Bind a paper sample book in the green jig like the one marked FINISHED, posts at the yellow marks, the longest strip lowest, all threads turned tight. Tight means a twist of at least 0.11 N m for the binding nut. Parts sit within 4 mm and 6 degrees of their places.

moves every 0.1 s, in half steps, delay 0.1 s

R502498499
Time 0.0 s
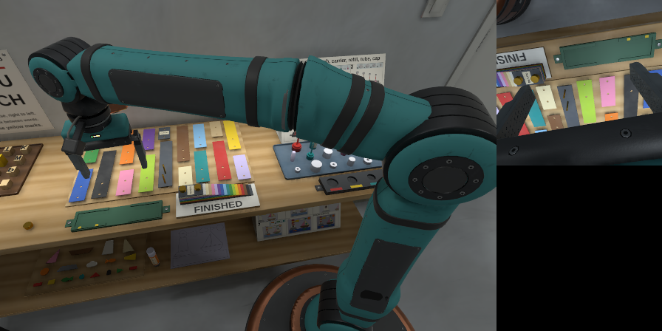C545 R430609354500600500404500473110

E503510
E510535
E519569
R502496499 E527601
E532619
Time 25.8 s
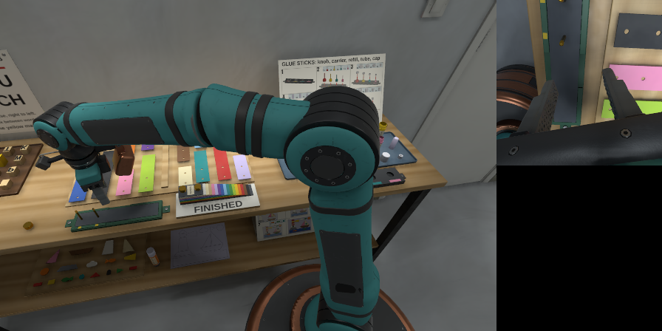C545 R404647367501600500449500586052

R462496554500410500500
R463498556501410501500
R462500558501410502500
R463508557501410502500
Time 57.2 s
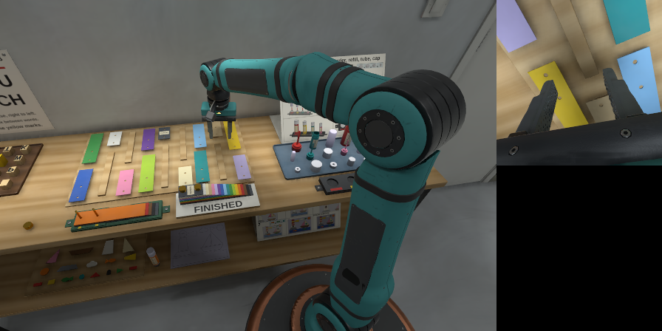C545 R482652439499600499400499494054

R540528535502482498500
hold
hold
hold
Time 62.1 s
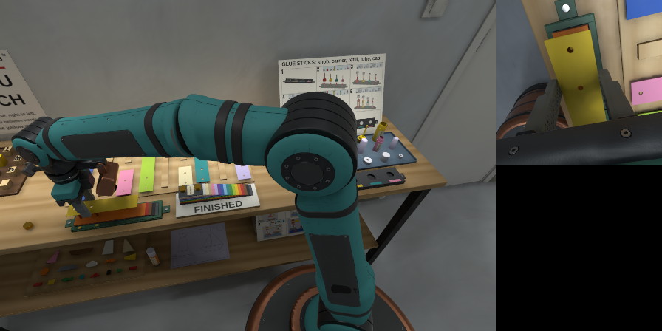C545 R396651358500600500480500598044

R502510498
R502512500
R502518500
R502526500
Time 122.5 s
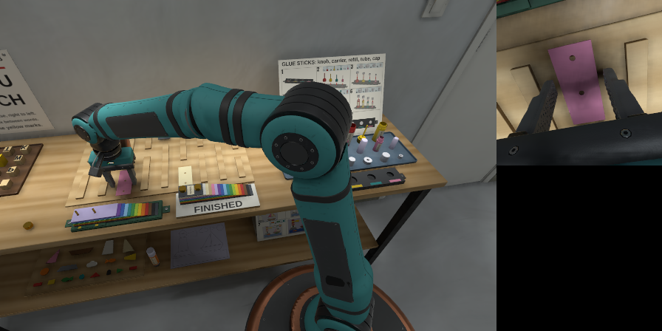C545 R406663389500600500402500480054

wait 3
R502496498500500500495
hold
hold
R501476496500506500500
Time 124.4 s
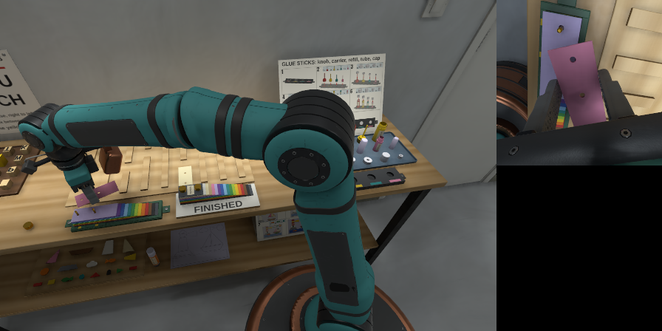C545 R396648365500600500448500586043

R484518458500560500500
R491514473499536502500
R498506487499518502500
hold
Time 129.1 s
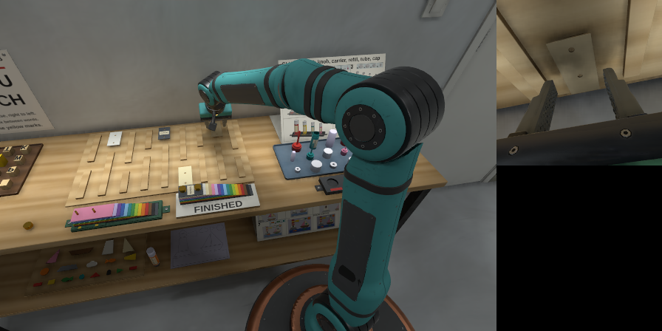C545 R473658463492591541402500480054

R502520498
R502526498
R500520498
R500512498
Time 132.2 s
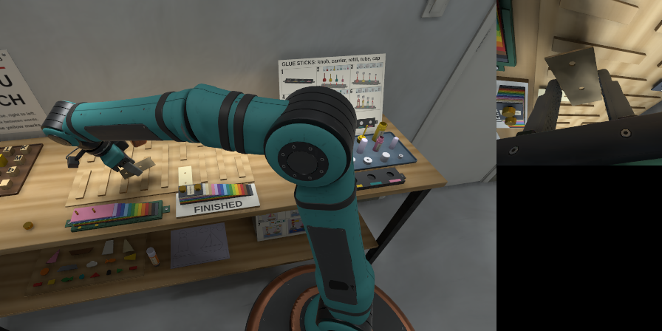C545 R417646389533590527438499579043

R404510370497556500500
R407514373497554501500
R420518390498546499500
R438518411498538499500
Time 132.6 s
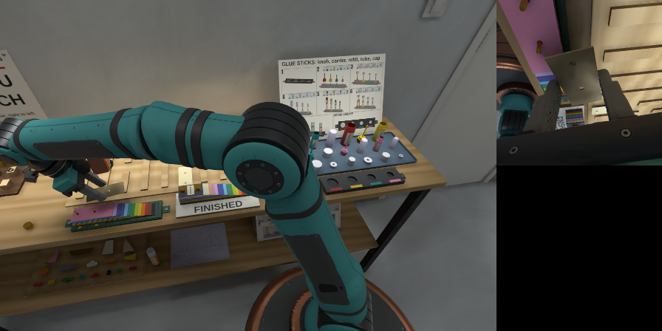C545 R401648367540591515467499594043

R462512446498524499500
R484504475498512501500
R497500493
hold
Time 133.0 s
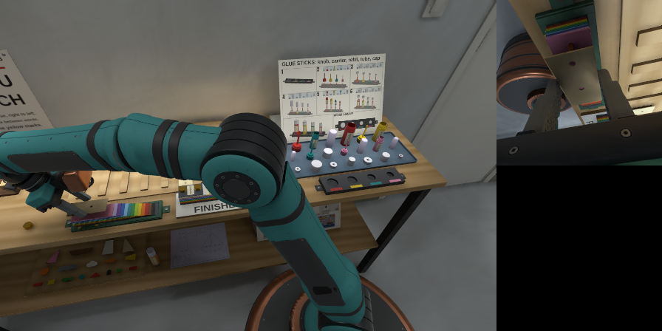C545 R394651358542590509480500598043

hold
R500502500
R500506500
R500510498
R502512498
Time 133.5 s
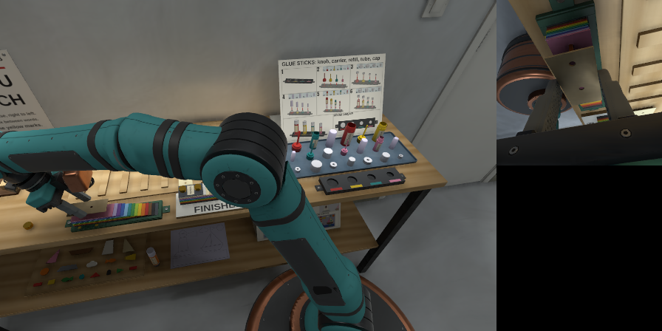C545 R394651358541591508480500598043

R502518498
R502520498
R502516498
R502506498500500500510
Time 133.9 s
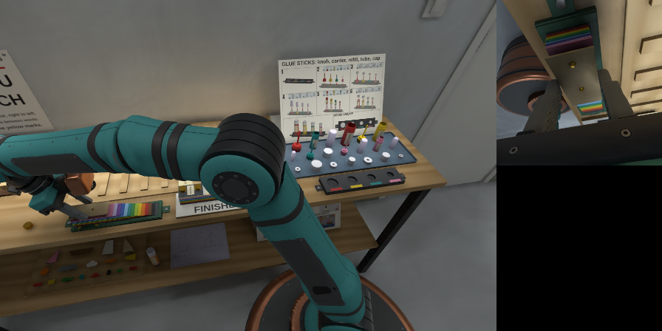C545 R394654358542591508480500598043

R502498498500500500508
hold
hold
hold
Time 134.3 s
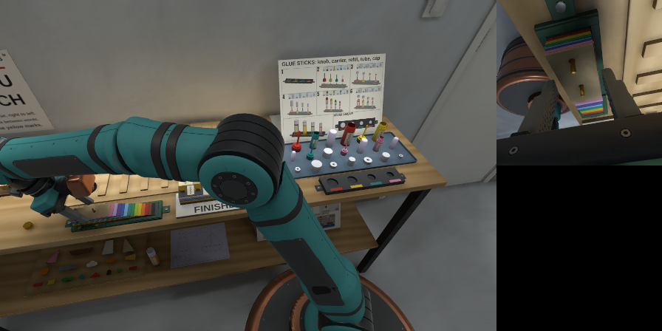C545 R394656358542590508480500598051

hold
R502478500
R507462504500496502500
R536452524498474508500
R571456543495450513503
R600468563493428519500
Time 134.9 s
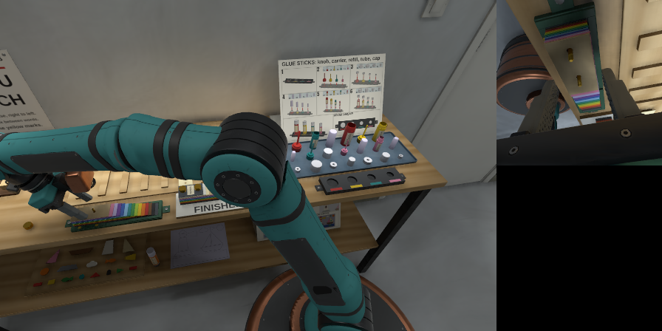C545 R395651359540591509477500597051

R611476571489418522500
R614488574486414520500
R615492576484412518500
R616496576483412517500
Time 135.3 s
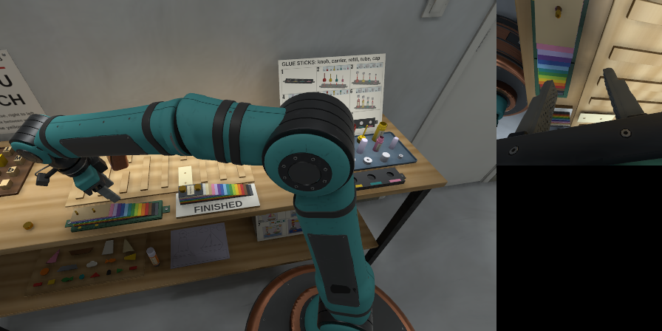C545 R413647371523596518437501578054

R615498575481412515500
R615504575479412512500
R615512574480414509500
R609530572481418505500
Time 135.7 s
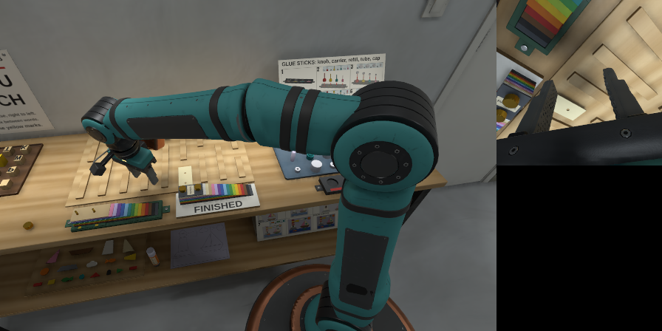C545 R432647384506599514407501536054

R600544565482426502500
R580554551484440500500
R558550536488456498500
R534534519
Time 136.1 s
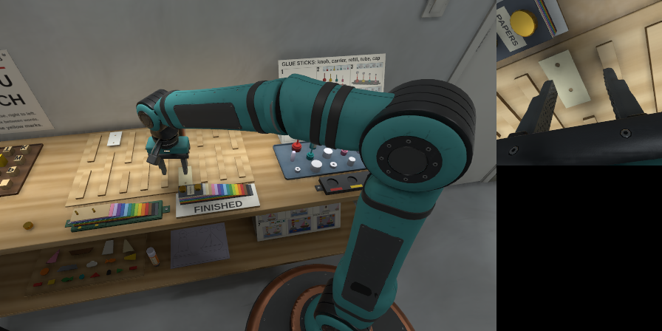C545 R449654395499600503400500491054

R517516507498490500500
hold
hold
hold
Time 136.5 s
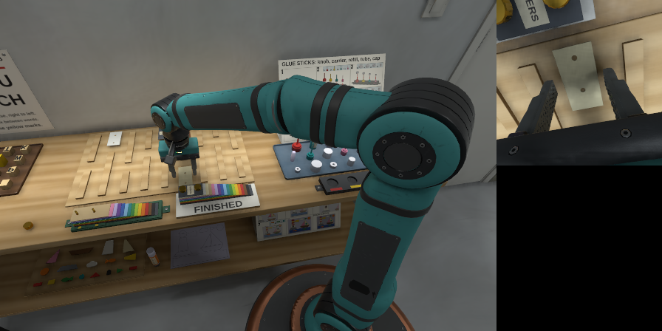C545 R453659398500600500402500481054

R500508500
R500520500500498500500
R502526500
R502520498
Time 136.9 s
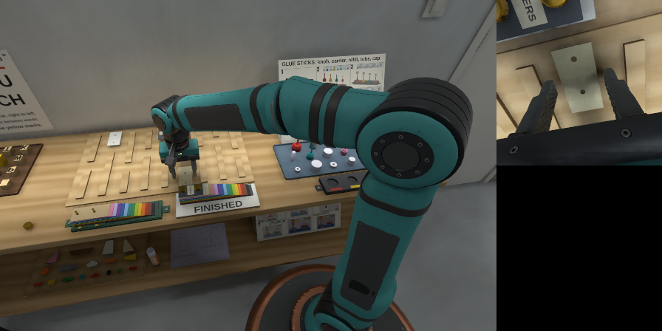C545 R453661398500600500402500480054

R502510498
R502502498502500500486
hold
hold
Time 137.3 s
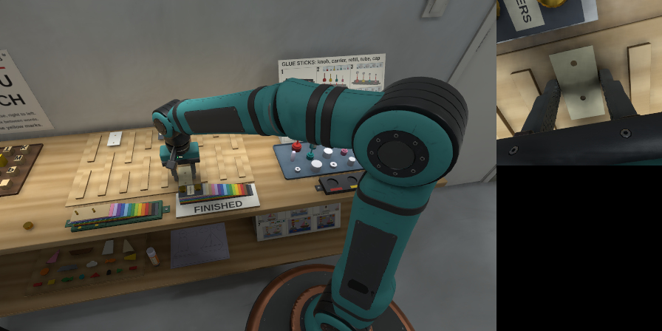C545 R453663398500600500402500480043

hold
hold
R502496500500500500495
hold
hold
R500498498
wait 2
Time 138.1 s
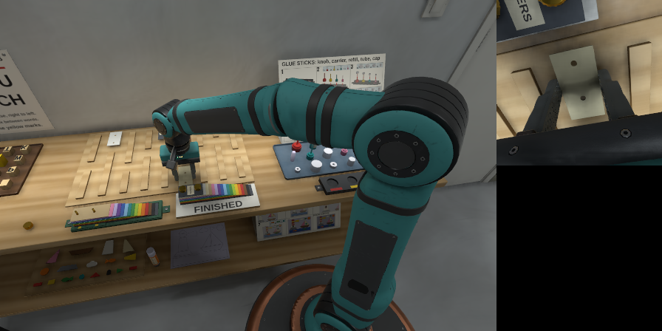C545 R453663398500600500402500480043

hold
R502476498
R502452498
R499422496500504500500
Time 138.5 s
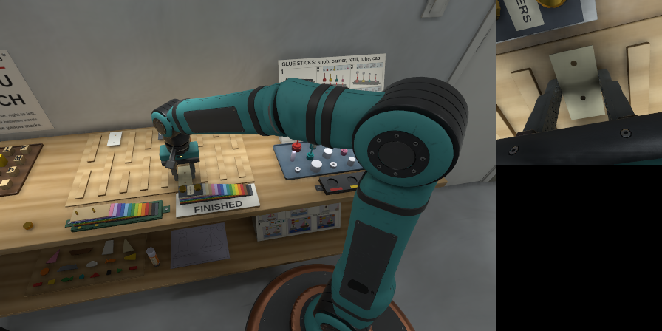C545 R453662398500600500402500480043

R490410490500512500500
R453426468500536500500
R417454442500562500500
R387482423498584500500
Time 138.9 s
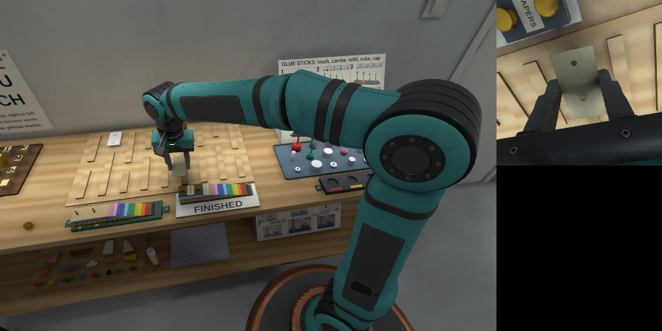C545 R449649395500600501400500492043

R376494415498592500500
R372496413498596502500
R373498412500596502500
R371498412501596502500
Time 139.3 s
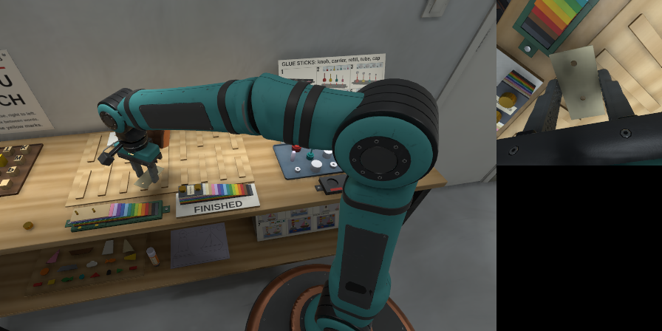C545 R428647381500600500410500544043

R373500414498596501500
R373506414498594501500
R379510419499592501500
R398516430499578502500
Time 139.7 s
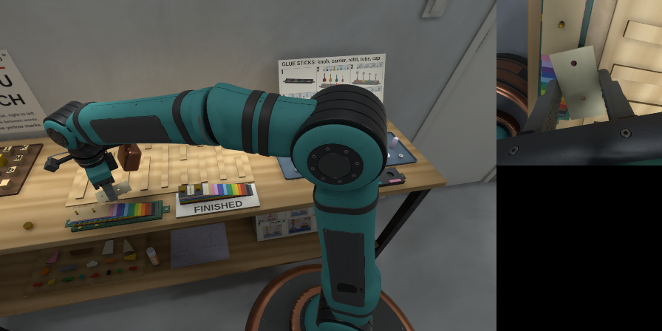C545 R406648367501600501448500585043

R420520445499560502500
R454514468499536502500
R480508484
hold
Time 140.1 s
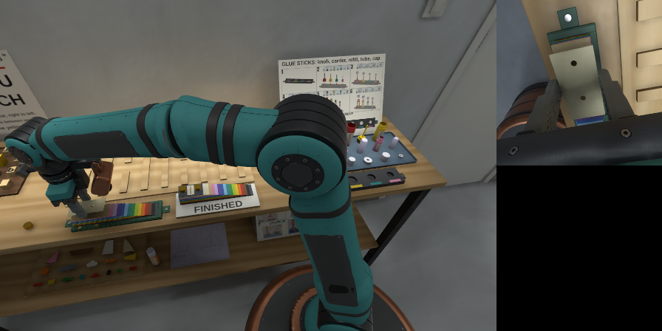C545 R393652358501600500479500598043

hold
hold
R502500500
R502504500
R502508500
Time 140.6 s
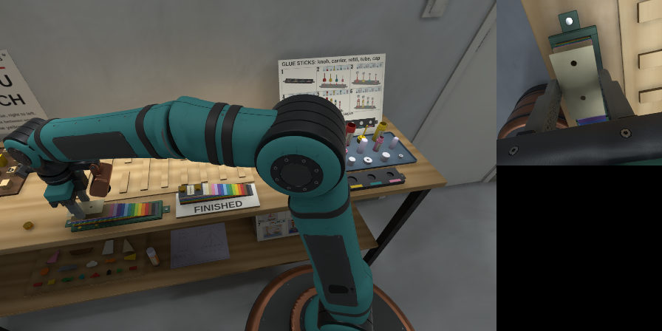C545 R392652358500600500480500598043

R502512498
R502516498
R502518498
R502514498
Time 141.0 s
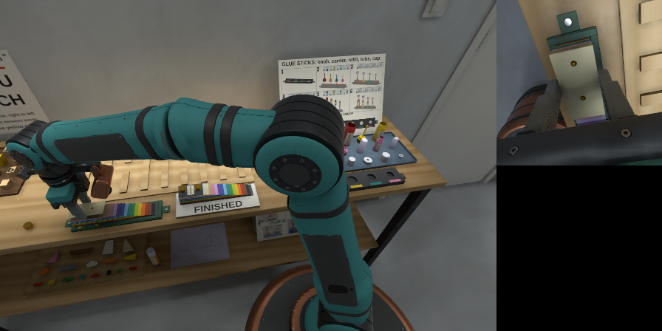C545 R392654358500600500480500598043

R502506498500500500510
R502504498500500500508
hold
hold
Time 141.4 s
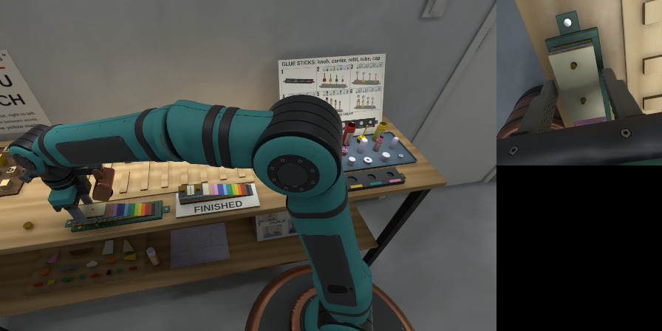C545 R392656358500600500480500598051

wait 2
R502492498
R502486498
hold
R502490500500500500489
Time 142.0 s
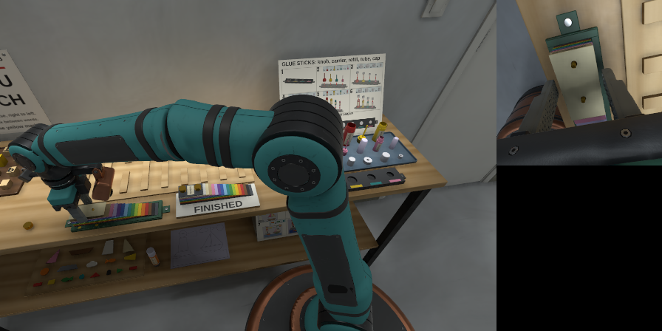C545 R393655358500600500480500598051

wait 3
R502496498500500500495
R505498497
hold
R505502497
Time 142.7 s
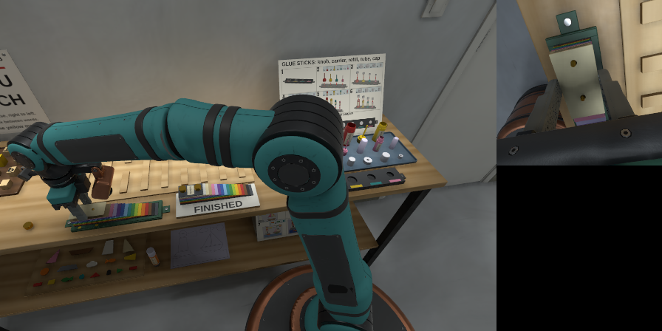C545 R393655358500600500480500598043

R502502498
R502504498
R500504500
hold
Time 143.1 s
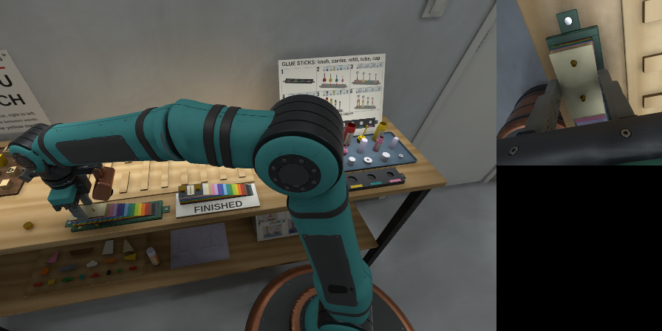C545 R393655358501600500480500598043

R500500500500500500510
R502498498500500500508
hold
hold
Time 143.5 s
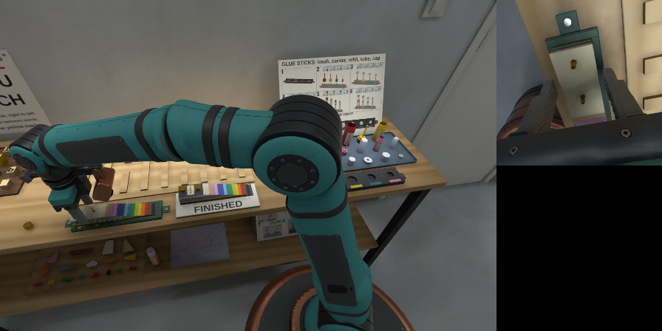C545 R393656358501600500480500598051

hold
hold
R501476504502496500500
R499458516502490498500
R492444558504470493500
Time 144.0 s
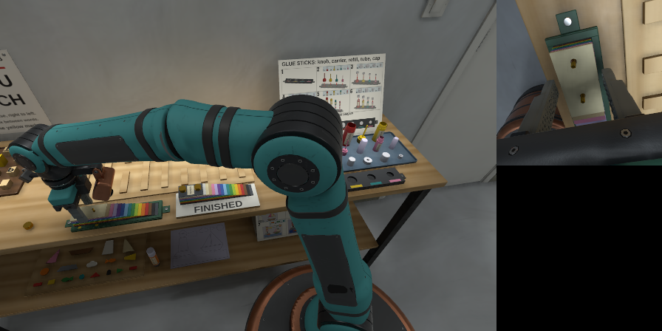C545 R393655358501600500479500598051

R485450601506448483503
R479464639510430478500
R477476658513422475500
R477482665518418477500
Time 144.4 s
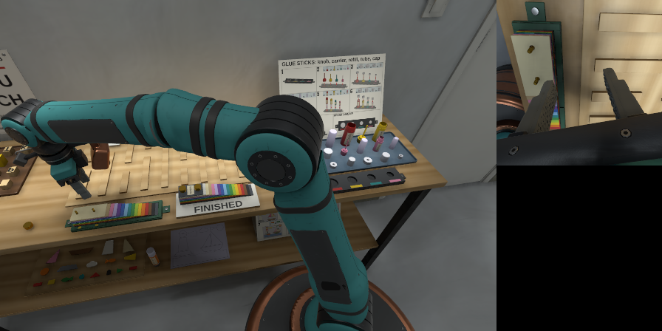C545 R390647375509599505451500587054

R478488667520416480500
R477492668523414482500
R477496669526414484500
R475504671529414489500
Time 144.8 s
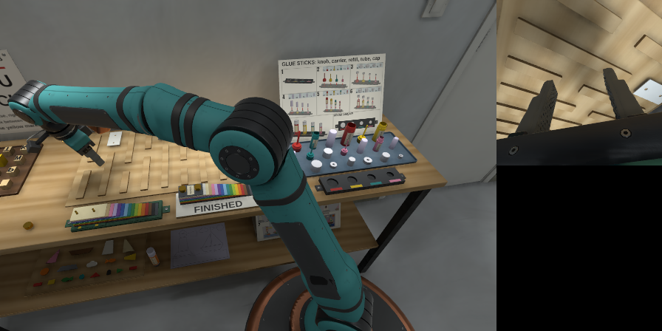C545 R385646403514597522415500553054

R475512668530416493500
R477528661530418495500
R480542649529424499500
R483554621524438501500
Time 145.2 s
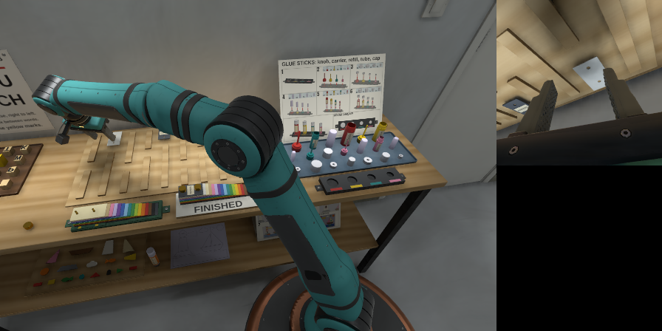C545 R381649432503591541400500507054

R489554590518454502500
R494536552512472503500
hold
hold
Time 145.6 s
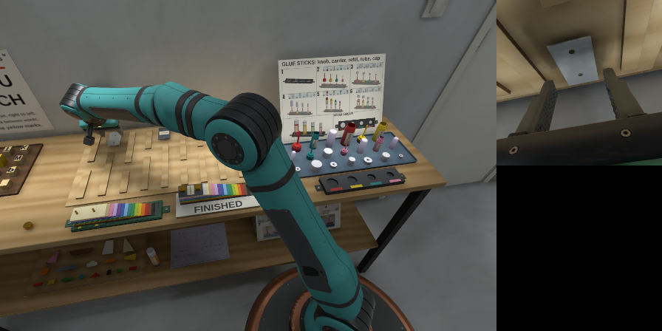C545 R379657446491587549402501481054

hold
hold
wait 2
R500508498
R500520498
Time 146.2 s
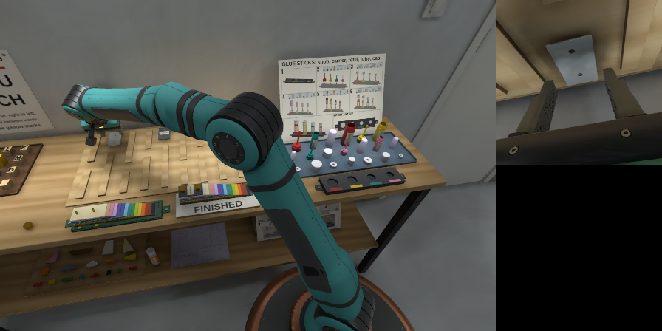C545 R379658447490586549402500480054

R500526498
R502520498
R502510498
R502502498500500500486
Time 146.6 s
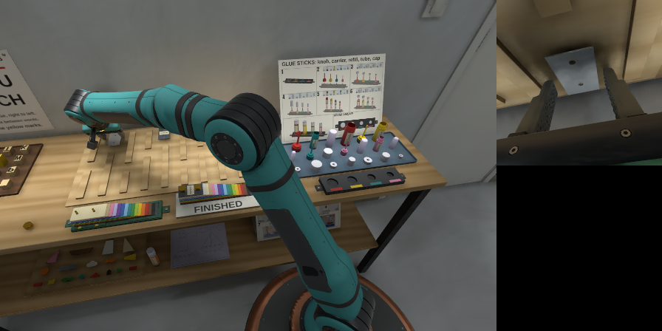C545 R379662447490586549402500480054

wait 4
R502496498500500500495
hold
hold
R504478491500506500500
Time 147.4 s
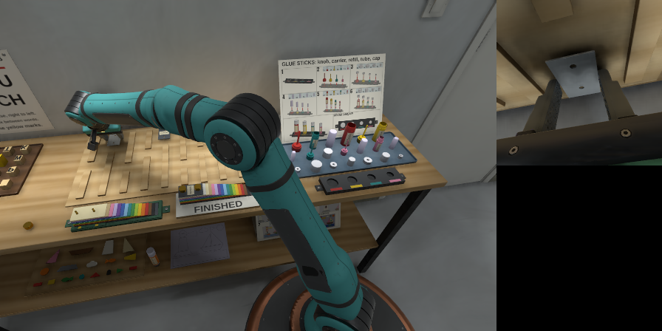C545 R379662447490587549402500480043

R507458475500512500500
R512436441500530500500
R517426403500546500500
R523432372500564500500
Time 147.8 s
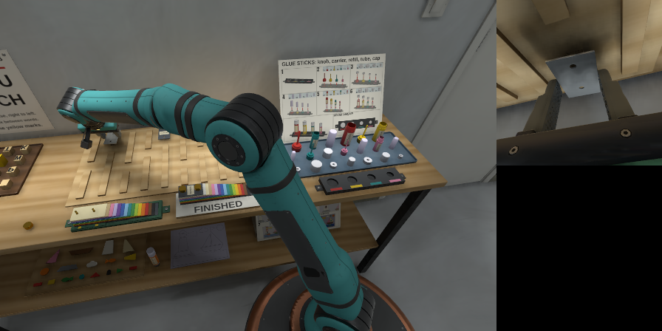C545 R380656441495587550400500490043

R526446355500574500500
R529464347500580498500
R529476342500582498500
R530486336499582498500
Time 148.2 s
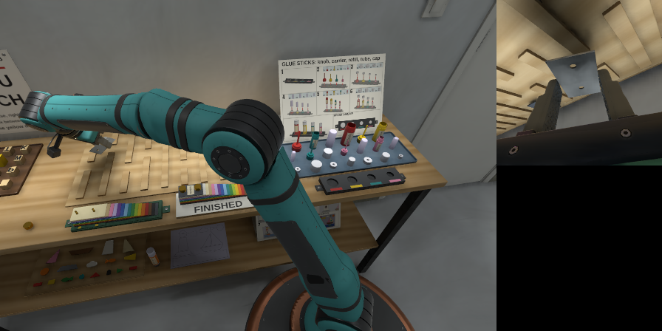C545 R384647417515586548405499532043

R532492334499584498500
R531496334497584499500
R531500334497586500500
R531506334497584500500
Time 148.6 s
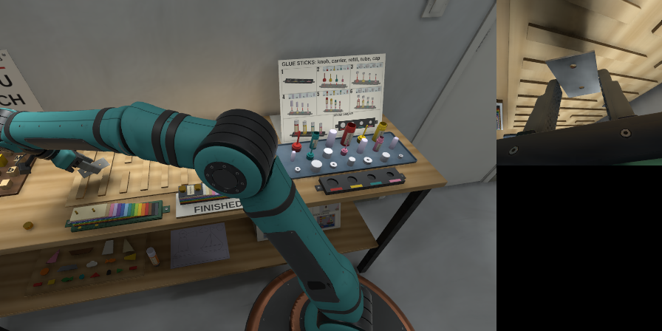C545 R388647389536587535431499573043

R530512340498582499500
R527516363497570498500
R521518392496556498500
R513514435496534499500
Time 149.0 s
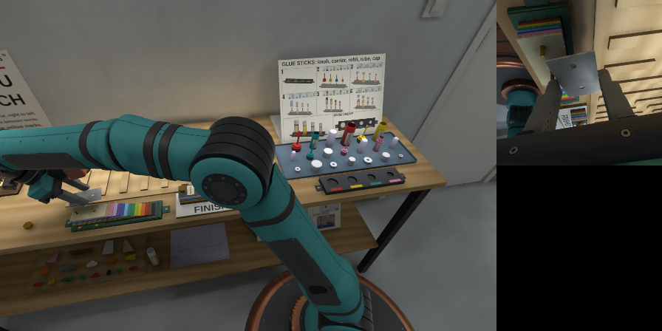C545 R393649364547587516470499595043

hold
R503500488
hold
hold
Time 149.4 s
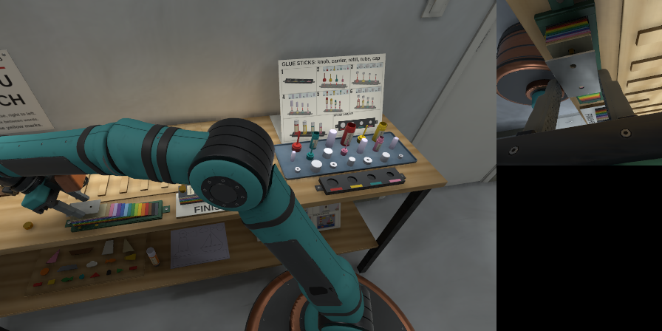C545 R394650358549586510480500598043

R504500499
R504504499
R504510501
R502512500
R502514498
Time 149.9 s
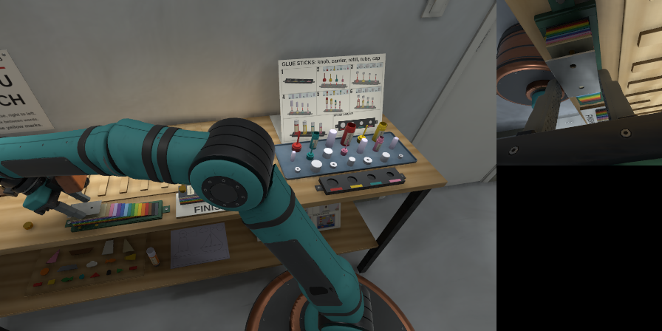C545 R394652358549587510480500598043

R502514498
R502510498
R502504498500500500510
R502498498500500500508
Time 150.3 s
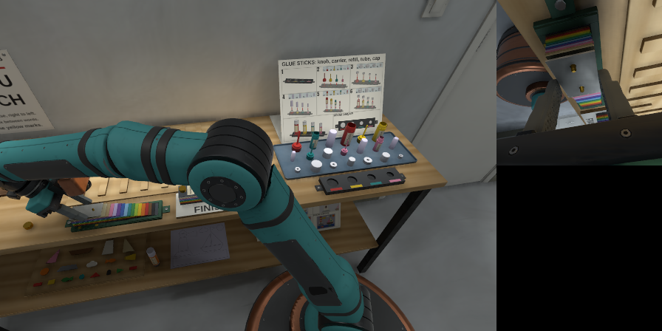C545 R394654358549586510480500598044

R502496498
hold
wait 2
R503478505500498500500
R508460520500492500500
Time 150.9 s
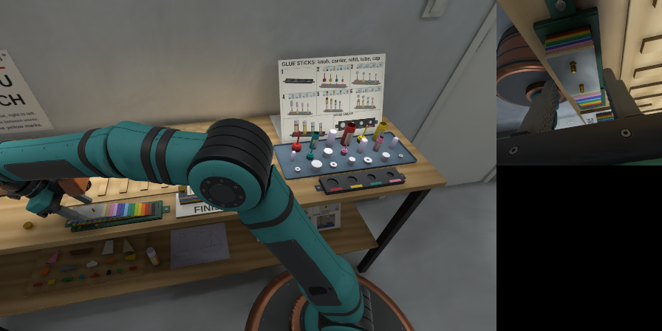C545 R394654358549586510480500598051

R520452561500472500500
R535458604500452502503
R545470638500436500500
R549478654502428501500
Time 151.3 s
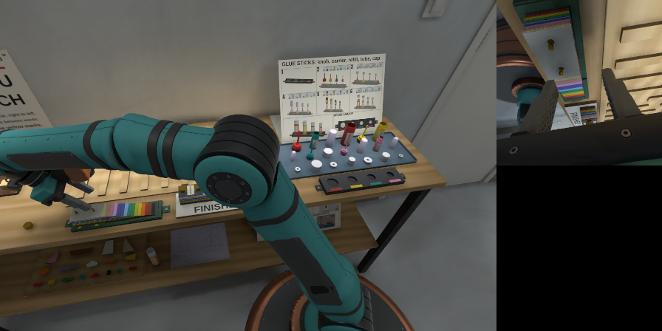C545 R396648366548587516468501595054

R549486658502426501500
R548490658502426501500
R550492657502426501500
R549494655503426500500
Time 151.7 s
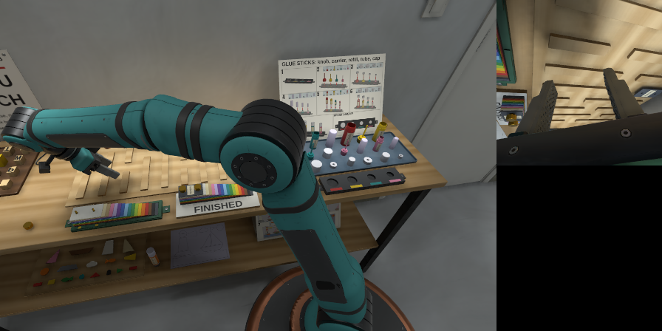C545 R404646393537587533432501573054

R550498655503426500500
R549500656503426501500
R550506655504428503500
R549514651502428504500
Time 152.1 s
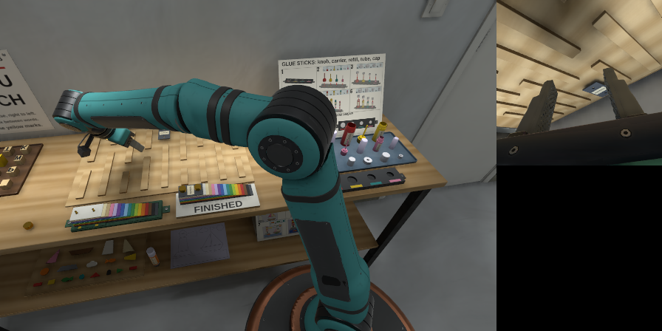C545 R412646419520587545407501538054

R548528644502432501500
R543542635502436502500
R535550612502448502500
R529548584502460502500
